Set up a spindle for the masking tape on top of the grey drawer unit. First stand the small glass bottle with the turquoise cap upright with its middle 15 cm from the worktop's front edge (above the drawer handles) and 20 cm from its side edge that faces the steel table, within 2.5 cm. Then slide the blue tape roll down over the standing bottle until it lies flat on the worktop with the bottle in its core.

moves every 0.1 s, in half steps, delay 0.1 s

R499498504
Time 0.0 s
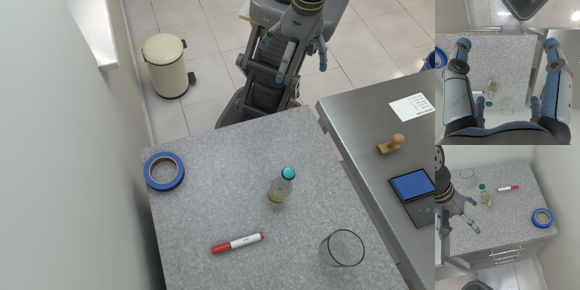C563 R540622369500600499588500453126t500427623i572500623m500572623r428500623e549545434

R500500502498506500500
R499502498494514501500
R500506492487528501500
R499514487479546501500
R500520482472564497500
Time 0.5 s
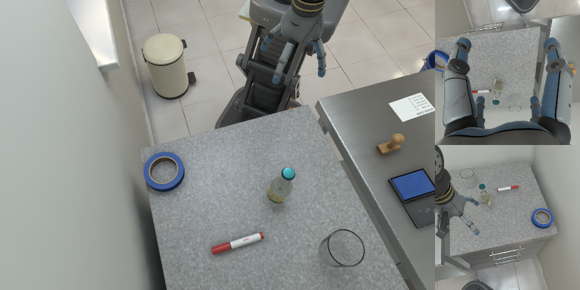C563 R540624368499600493579496439126t500427623i572500623m500572623r428500623e549545435

R500524475465576492500
R500526473462582485500
R500528473461582481500
R498528473459580474500
R498528473458578469500
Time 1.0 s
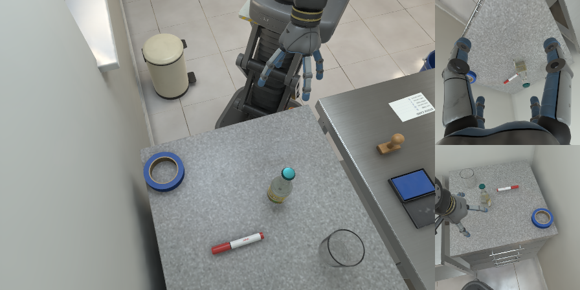C563 R540631359495593463518464408126t500427623i572500623m500572623r428500623e550544439

R498528473459576464500
R500528473459572457500
R497524477462562460500
R498518483471546468500
R501514486476532472500
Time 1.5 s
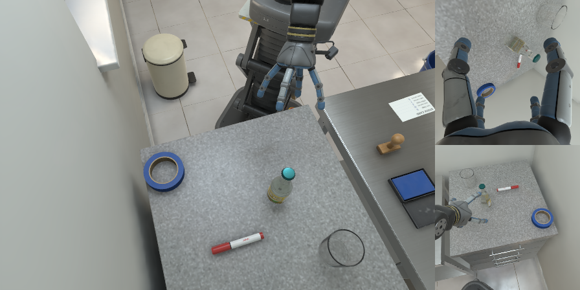C563 R540639351491577436447442438126t500427623i572500623m500572623r428500623e550545435

R503512486476530472500
R500518484472538462500
R499524477465546448500
R498530473459550439500
R499530471456548434500
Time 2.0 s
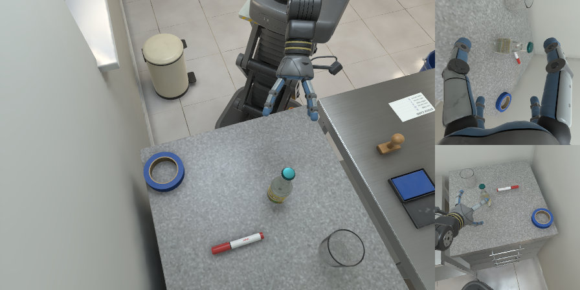C563 R540644345491560421412459478126t500427623i572500623m500572623r428500623e549550426

R501528471455544430500
R501528471454538427500
R499528471454532423500
R498528473455528421500
R498526475457522428500
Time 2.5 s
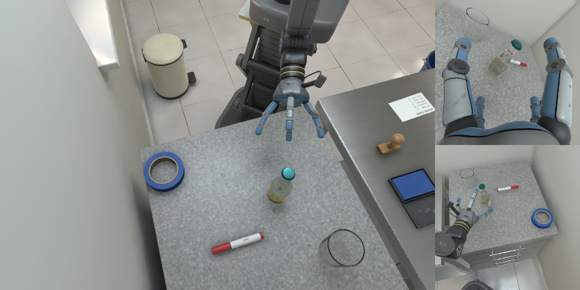C563 R540652335491530405405526518126t500427623i572500623m500572623r428500623e547566409

R499524477464514436500
R499516485473508450500
R500508492481506469500
R499504498490502483500
hold
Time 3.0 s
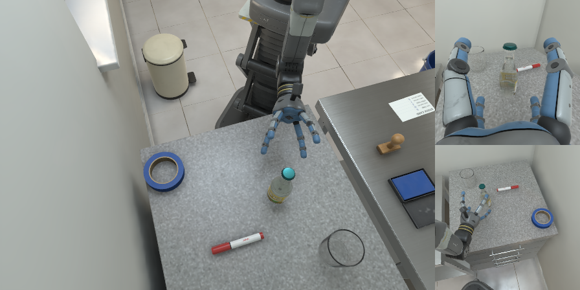C563 R540657330490509401430570514126t500427623i572500623m500572623r428500623e547584399

hold
R500496502
hold
hold
R499494504
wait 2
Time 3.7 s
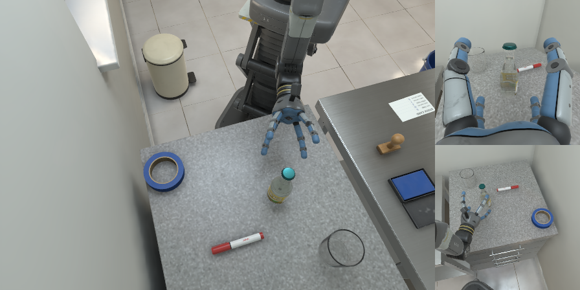C563 R540657330490509401430571513126t500427623i572500623m500572623r428500623e546584399

R500498502t500501500i499500500m500499500r501500500
R497506495498500501500t500512500i488500500m500488500r512500500
R495516485494502501500
R492532465492502500500i492500500m500492500r508500500
R490542448489500502500t500505501i491500502m500491502r509500502
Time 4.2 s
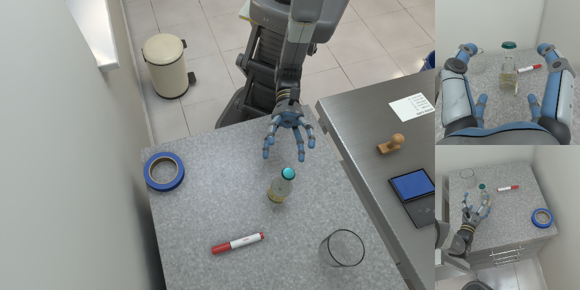C563 R540659327490506401430571512110t500438624i562500624m500562624r438500624e546587398

R490538440489500502500t500498500i498500500m500498500r502500500
R489528442494500501500t500499499i499500499m500499499r501500499
R494514457t500500499
R496504474t500510500i486500500m500486500r514500500
R498500489t500501500i499500500m500499500r501500500
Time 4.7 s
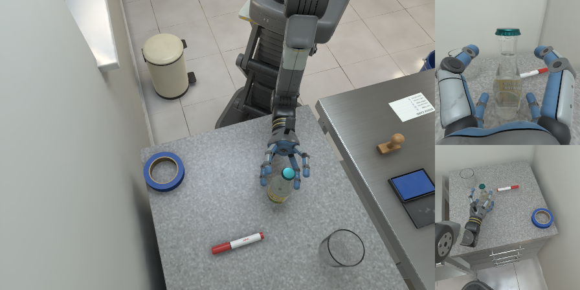C563 R537667313490500401430571507106t500439623i559500623m500559623r441500623e545604395

R498498500i503500500m500503500r498500500
hold
R500496502498500500500t500505500i495500499m500495499r505500499
Rt500513500i490500499m500490499r510500499
R499498504t500513500i489500500m500489500r511500500
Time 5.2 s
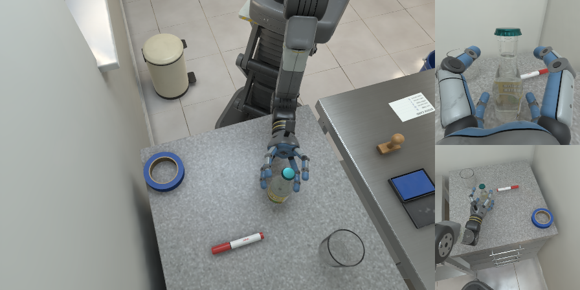C563 R537667312490500401430571507098t500443623i555500623m500555623r445500623e545605395

Rt500510500i488500500m500488500r512500500
Ri488500500m500488500r512500500
Rt500503500i488500500m500488500r512500500
R500496502t500504500i488500500m500501500r499500500
Rt500510500i488500500
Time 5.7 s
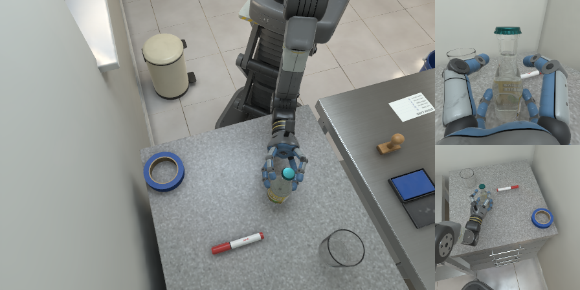C563 R537668312490500401430571507075t500456623i538500623m500544624r456500624e545605395

Rt500512500i488500500
Rt500512500i488500500
Rt500513500i495500500
Rt500513500i501500500
Rt500502498i493500497m500494499r507500499
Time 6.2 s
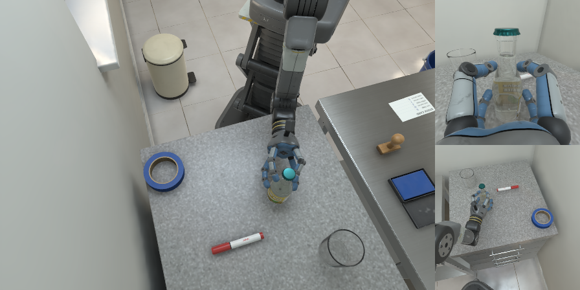C563 R537667312490499401430571507061t500472624i528500624m500546623r454500623e545605395

Rt500511494i476500489m500477496r523500496
Rt500520488i463500478m500462488r537500488
Rt500525486i460500474m500459484r541500484
Rt500524487m500460485
Ri462500475r540500485
Rm501461485
Rm501461485
hold
R499498504
R499490504
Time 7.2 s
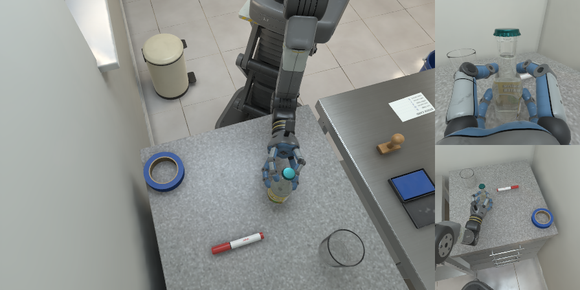C563 R537667312490500401430571507054t500474622i525500623m500542623r458500622e545605395

R498482508
R497468522500502502500t500523488i463500476m501461485
R493462539m501461485r540499485
R490468559500504500500m502461485r540499485
R488480575m502461485r540499485
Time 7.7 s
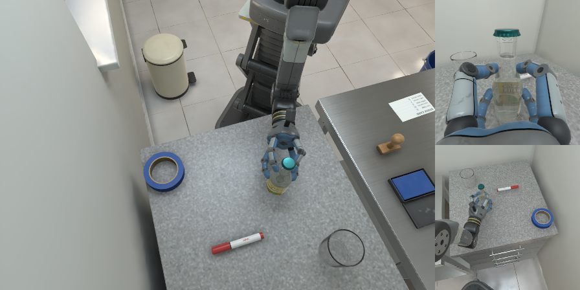C563 R536662318488500401429570509054t500474622i525500623m500542623r458500622e545598396

R487496579498504500500m502461485r540499485
R487510573498506500500m502461485r540499485
R491522555m502461485r540499485
R494526535i463499476m502461485r540499485
R496520518i463499476m502461485r540499485
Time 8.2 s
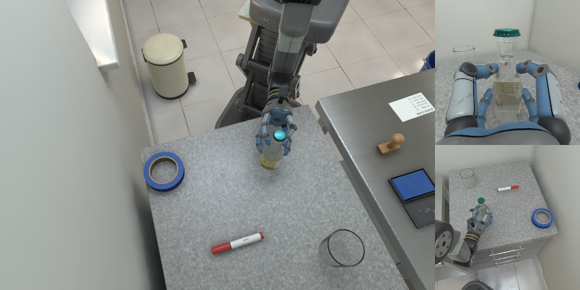C563 R533665335485501401430570511054t500474622i525500623m500542623r458500622e542596396

R498512508i463499476m502461485r540499485
Ri463499476m502461485r540499485
R499500504500502500500m502461485r540499485
R500500502i463499477m503461485r540499485
Ri463499477m503461485r540499485
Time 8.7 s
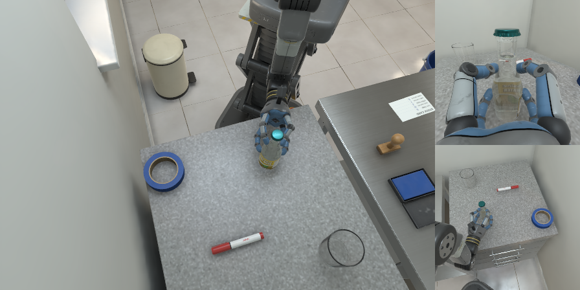C563 R533667336484500401430571511054t500474622i525500623m500542623r458500622e542599396

Rt500519491i467499481m502465487r534499489
Rt500509498i476499490m503477495r524499495
Rt500474505i515499505m502508504r492499504
Rt500441494i554500497m501546492r454500492
Rt500427479i573500482m500557482r443500481
Ri562500478m500550477r450500477
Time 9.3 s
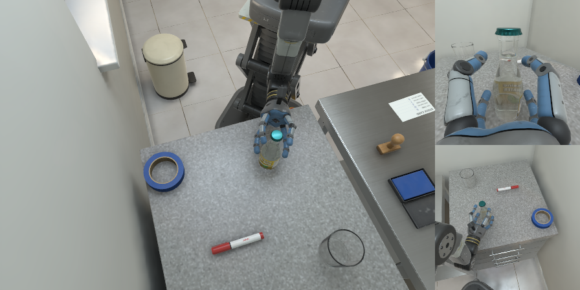C563 R533668336484500401430570512113t500437625i552500628m500564625r435500625e542599396

Rt500473479i535500478m500529478r472500478
Rt500490489i517500483m500513486
hold
hold
hold
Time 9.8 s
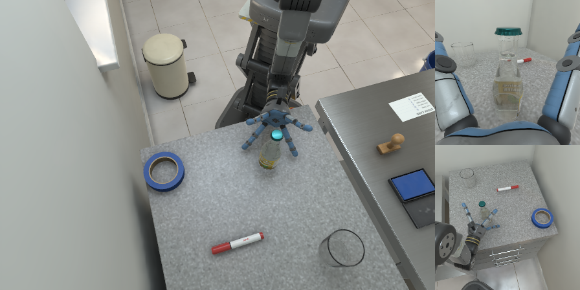C563 R533668336484500401430570512126t500397601i601500604m500603602r396500601e542599396

R491496512502502500500
R482492524502508499500
R466486539507516497500
R451484552509524496500
R436484555511532496500
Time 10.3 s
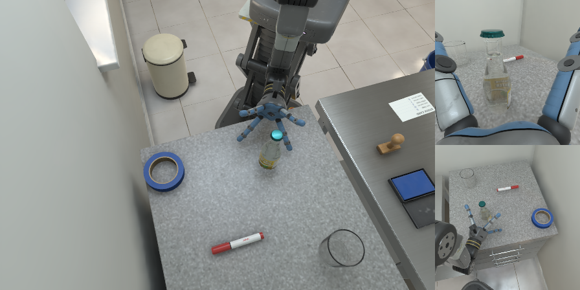C563 R527666342476504403432571520126t500397601i602500603m500602602r396500600e541597396

R427486548513534497500
R421492529514534495500
R414498506512536493500
R410504483512534493500
R406506463512530493500
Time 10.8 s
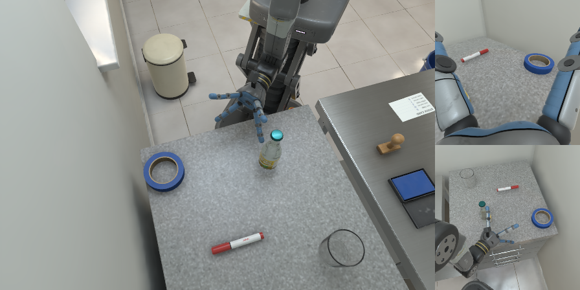C563 R506665349448517416446570548126t500397601i602500603m500602602r396500600e536588400

R404502455511528490500
R402498454511528490500
R402494454511528490500
R404492455511528490500
R411490458509524490500
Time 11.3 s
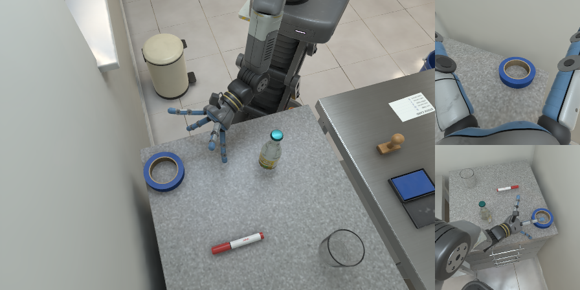C563 R479666337430530435468568566126t500397601i602500603m500602602r396500600e530587402

R422490463506520491500
R442492474506514493500
R466494486503508497500
R484496496
hold
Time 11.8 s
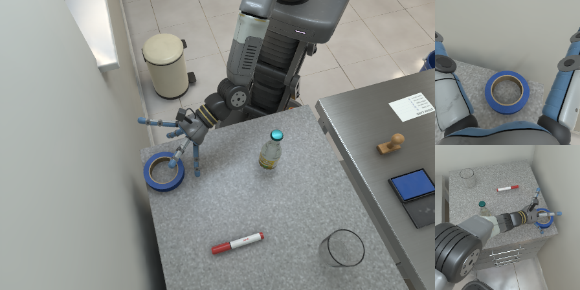C563 R463665329424537447482566573126t500397601i602500603m500602602r396500600e525593402

R500498502
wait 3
R494502499
R487508493
R477516486
R469522482
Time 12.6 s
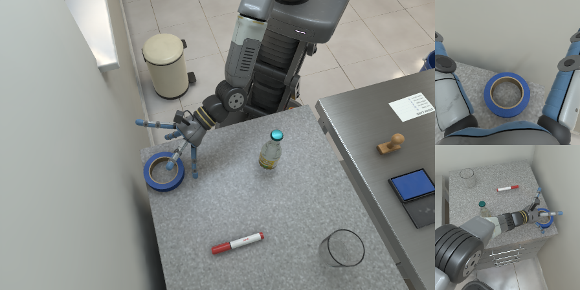C563 R462666328424537447482566573126t500397601i602500603m500602602r396500600e525596402

R469524482
R473522483
R482516490500500500500
R489512495t500501501i498500502m500498502r506500506
R494506499t500510507i491500507m500491507r512500510
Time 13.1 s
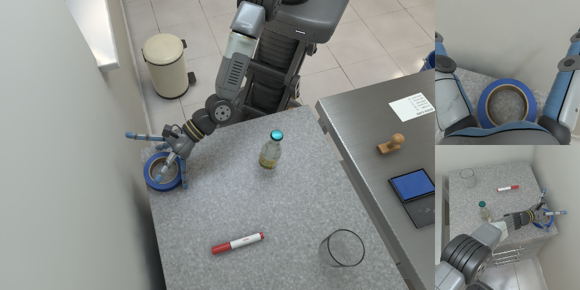C563 R454672323423537448482566573126t500397601i602500603m500602602r396500600e522609402

R498502501i492500507m500492507r511500509
R500506502t500506504r505500504
R500510502i500500499m500499500r500500499
Rt500497496i502500497r499500498
R499510504t500493494i511500490m500508493r491500492
